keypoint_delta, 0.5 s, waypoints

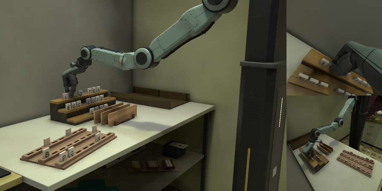R -392 339 1695, -5 100 4, -79 -6 62, 0, tips 19 42 149, 22 67 151, 8 53 79, -13 50 69. Base. Camera 477, 0 20 98, 100 -1 0

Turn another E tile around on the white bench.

R505475492507501495493500506t500494500i499509499m500499504r500499508 B500500500
